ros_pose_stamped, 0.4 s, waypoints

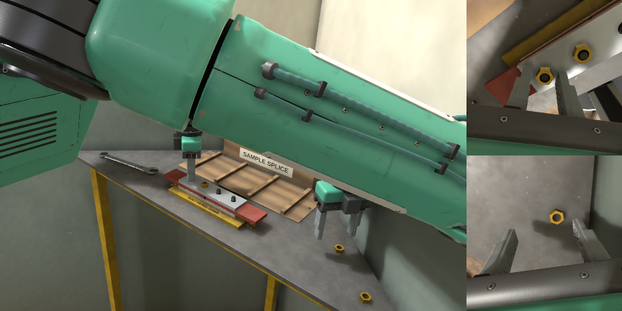R 569 -324 907, 0 0 -100, 77 -64 0, 68. L 523 79 914, -1 0 -100, -68 -73 1, 29. Base. Camera -83 -532 1403, 71 55 -45, 63 -78 4
right_pose: {position: {x: 0.5687, y: -0.3237, z: 0.9066}, orientation: {x: -0.906, y: -0.423, z: 0.002, w: 0.002}}
right_gripper: {position: 0.0683}
left_pose: {position: {x: 0.5229, y: 0.0790, z: 0.9143}, orientation: {x: 0.930, y: -0.367, z: -0.003, w: 0.002}}
left_gripper: {position: 0.0293}
base: {forward: 0.0000, left: 0.0000, turn_left: 0.000}

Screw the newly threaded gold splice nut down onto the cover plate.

right_pose: {position: {x: 0.5686, y: -0.3240, z: 0.9065}, orientation: {x: -0.906, y: -0.423, z: 0.002, w: 0.002}}
left_pose: {position: {x: 0.5229, y: 0.0788, z: 0.9139}, orientation: {x: 0.995, y: 0.095, z: -0.001, w: 0.000}}
base: {forward: 0.0000, left: -0.0001, turn_left: 0.000}
